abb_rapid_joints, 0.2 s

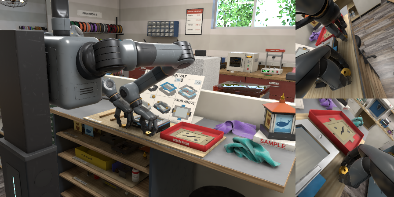R joints 85 44 -104 108 -109 94 -18, 401 -139 27, -2 0 -100, 21 -98 0, 19, tips 17 30 123, 25 66 124, 6 64 124, -13 40 61. L joints 99 52 -136 118 -31 -8 121, 397 21 25, -1 0 -100, -35 94 0, 19, tips 17 -28 123, 25 -64 125, 6 -64 124, -13 -41 63. Torso joints 710. Base. Camera -472 -839 473, 75 61 -24, 63 -77 2
T_ROB_R: MoveAbsJ [84.7,43.8,-104.0,108.3,-108.5,94.5,-17.5], vmax, fine, tool0;
T_ROB_R: g_MoveTo 19.0;
T_ROB_R: Set_thumb [16.9,29.7,122.7];
T_ROB_R: Set_index [25.2,66.0,124.5];
T_ROB_R: Set_middle [5.6,64.4,123.7];
T_ROB_R: Set_ring [-13.2,40.4,61.2];
T_ROB_L: MoveAbsJ [98.8,52.1,-136.1,117.6,-31.1,-8.1,120.8], vmax, fine, tool0;
T_ROB_L: g_MoveTo 19.2;
T_ROB_L: Set_thumb [17.2,-28.0,122.8];
T_ROB_L: Set_index [25.0,-63.7,124.6];
T_ROB_L: Set_middle [5.6,-63.5,124.4];
T_ROB_L: Set_ring [-13.2,-40.5,62.9];
Set_torso [709.7];
Set_base [0.0,0.0,0.0];

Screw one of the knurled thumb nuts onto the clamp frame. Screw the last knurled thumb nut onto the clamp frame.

T_ROB_R: g_MoveTo 3.9;
T_ROB_R: Set_thumb [17.9,35.5,121.4];
T_ROB_R: Set_index [24.8,59.9,122.6];
T_ROB_R: Set_middle [5.6,61.9,123.4];
T_ROB_R: Set_ring [-13.2,40.4,59.2];
T_ROB_L: MoveAbsJ [98.9,52.1,-136.1,117.6,-31.1,-8.1,120.8], vmax, fine, tool0;
T_ROB_L: g_MoveTo 4.3;
T_ROB_L: Set_thumb [17.2,-36.8,121.8];
T_ROB_L: Set_index [25.0,-58.7,123.6];
T_ROB_L: Set_middle [5.6,-58.5,123.4];
T_ROB_L: Set_ring [-13.2,-40.5,60.0];
